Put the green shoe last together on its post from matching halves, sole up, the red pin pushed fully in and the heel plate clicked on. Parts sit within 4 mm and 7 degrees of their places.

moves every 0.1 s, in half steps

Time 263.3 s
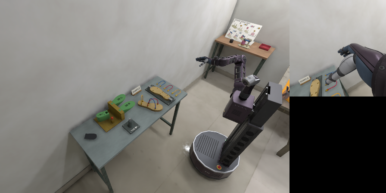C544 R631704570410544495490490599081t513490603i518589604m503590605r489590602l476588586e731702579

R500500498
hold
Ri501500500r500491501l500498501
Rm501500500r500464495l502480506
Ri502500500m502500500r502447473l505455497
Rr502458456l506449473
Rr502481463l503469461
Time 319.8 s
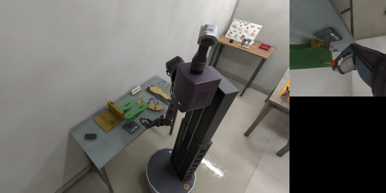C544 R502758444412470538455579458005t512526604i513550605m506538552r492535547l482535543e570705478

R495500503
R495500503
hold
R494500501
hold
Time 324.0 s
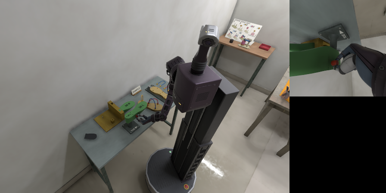C544 R494758452411473536458579455003t509528603i513550605m506538553r491536547l482535543e566703485

R500498494502504501500t506528488i506472485
R501498496t502510497i502490497
R501498496t499499500i500501500
R501498496500502500500t499498500i499503500
Rt499496499i499504499
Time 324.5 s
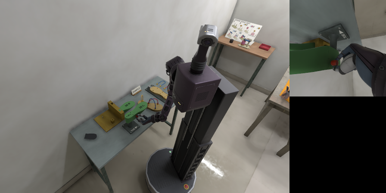C544 R494758452412472538456579457007t509526604i513553606m506538553r491536547l482535543e566703483

Rt502485500i500515500m500499504r500499504l500500502
R500500498t503487501i500515500m500500504r500499503l500499502
Rt503492501i500508500m500500505r500498505l501498505
Rm500500505r500500503l500499503
Rr500501503
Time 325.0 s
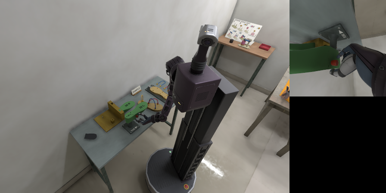C544 R494758452412472538456579457026t512513605i513566605m506538559r491534552l482533547e566703483

Rm500499503r500500502l500500501
R501500496r500500502l501500501
R506498492l501500501
R516494481r500500501l500500501
R524492473r500499501l500500501
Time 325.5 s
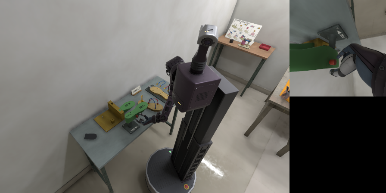C544 R496757450412472538456579457026t512513605i513566605m506537562r491535555l482533549e567703483

R528490472l500500501
R525490475
R514494484l501500501
hold
R500500498
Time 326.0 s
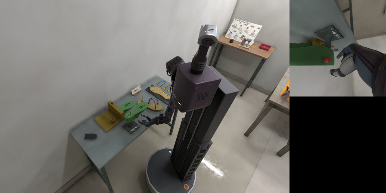C544 R501756446412472538456579457026t512513605i513566605m506537562r491534555l482533550e571703481

R500500498
hold
Rt501499500i500501500m500500501
Rt500494501i501507501m499501510
Rt500486501i504515501m498512530
Rt500481499i505517500m499531539
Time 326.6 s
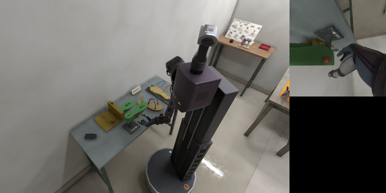C544 R501756446412472538456579457044t512503606i515577606m504541584r491534555l482533550e571703481

Rt501483498i505513499m500548530
Ri504509498m501540513
Rt500495499m501524502
hold
hold
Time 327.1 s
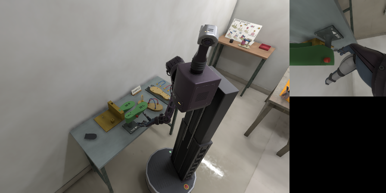C544 R501756446412472538456579457081t513490603i520589604m505589606r491534555l482533550e571703481

R495490497497500497500t500505501i500495501m500496499
R491478498492502494500t500506501
R485458498484506487500i500495501m500496500
R478442495479510483500t500508502i500497501m500498501
R470430495474512478500t500501500i500499500m501499500e506482530
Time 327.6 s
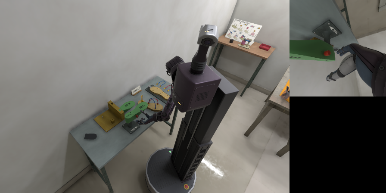C544 R497747446412485545461577450073t513498605i520583606m505584606r491534555l482533550e573701484

R466428494471512476500t500499500
R459436494469512475500
R455446495469512475500
R451458496471512474500
R447468495471512474500
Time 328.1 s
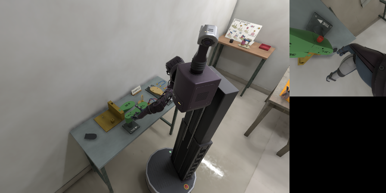C544 R487734446417516553471570434075t513496605i520583605m506584605r491534555l482533550e568699489

R441478496469512475500
R439486497469512475500
R440490499469512475500
R440494501469514475500
R443494504471514474500
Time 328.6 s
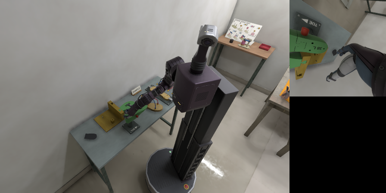C544 R473732446430547554477556421075t513496605i520583605m506584605r491534555l482533550e552701490

R446496508471512474500
R452496512468512473500
R457496517468512473500
R462496522468514473500
R465496525469514475500
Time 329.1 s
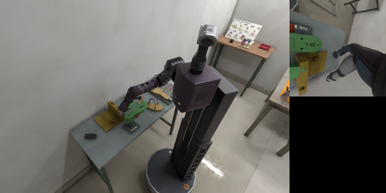C544 R463732450449573545478539411075t513496605i520583605m506584605r491534555l482533550e539698493

R468498529469512475500
R469500533469512475500e466468529
R468502537469512475500e463460534
R463504542469514475500
R459508548469512475500
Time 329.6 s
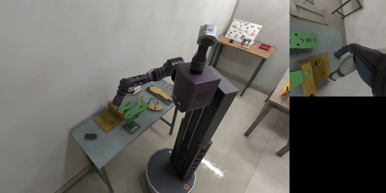C544 R455734459470592527475520405075t513496605i520583605m506584605r491534555l482533550e531691499

R457512550471512474500
R453516558471512474500
R450522562471514474500
R448526563471512476500e433480480
R451526560474510478500e424470478
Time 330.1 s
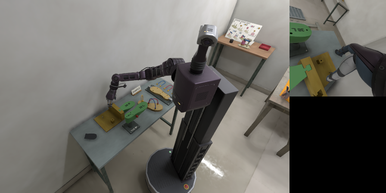C544 R443739473493600505468502405075t513496605i520583605m506584605r491534555l482533550e518687497

R462518547481508484500e433470482
R477510531489508490500e453478485
R491504515495504495500
hold
hold
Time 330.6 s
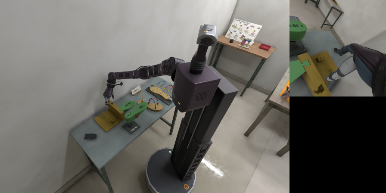C544 R439741479499600497465497407075t513496605i520583605m506584605r491534555l482533550e508682494

hold
R502500500
B501499504
B505496516
B511491532
B516486547
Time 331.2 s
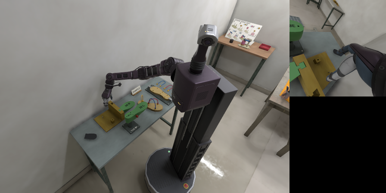C544 R435740473499600497469497405075t513496605i520583605m506584605r491534555l482533550e502682491

B520483559
B522482567
B523482569
B523482568
B520484560
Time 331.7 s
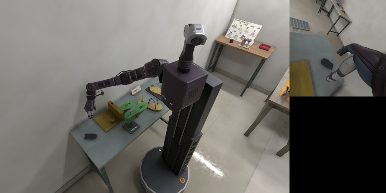C544 R409741441500600497492497400075t513496605i520583605m506584605r491534555l482533550e472682475

B516487548
B511491534
B505495517
hold
hold
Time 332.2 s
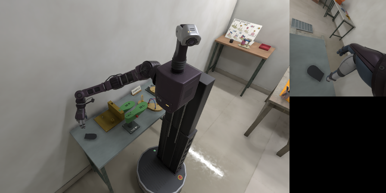C544 R401741426501600497503497400075t513496605i520583605m506584605r491534555l482533550e460682466

hold
hold
hold
hold
hold
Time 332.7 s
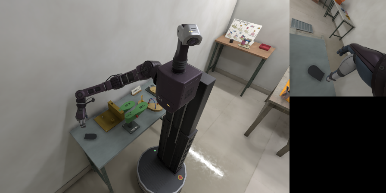C544 R402741426500600497503497400075t513496605i520583605m506584605r491534555l482533550e460682466

hold
R504500499
R502508500e500508498
R502522500e500522498
R501536498e500536498
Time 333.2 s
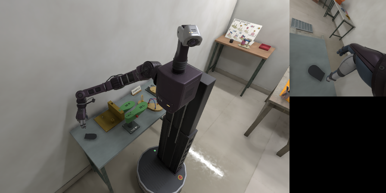C544 R402743426500600497503497400075t513496605i520583605m506584605r491534555l482533550e460684466

R501548498e499544496
R502554500e499548494
R502550500e499548496
R502548500e499548496
R503546497e500546498
